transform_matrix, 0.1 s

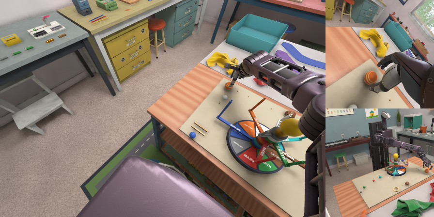R 674 25 66, 0 0 -100, 98 18 0, 52, tips 12 7 105, 20 72 106, 5 72 105, -8 34 56, -18 33 50. Base. Camera 107 40 514, 43 32 -85, 59 -80 0
matrix: -0.177 0.984 0.000 0.674 0.984 0.177 -0.002 0.025 -0.002 0.000 -1.000 0.066; gripper: 0.052; thumb: 0.012 0.007 0.105; index: 0.020 0.072 0.106; middle: 0.005 0.072 0.105; ring: -0.008 0.034 0.056; little: -0.018 0.033 0.050
base: 0.000 0.000 0.000

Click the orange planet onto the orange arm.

matrix: -0.176 0.984 0.000 0.675 0.984 0.176 -0.001 0.025 -0.001 0.000 -1.000 0.047; gripper: 0.051; thumb: 0.013 0.009 0.105; index: 0.020 0.070 0.106; middle: 0.005 0.070 0.105; little: -0.017 0.033 0.050
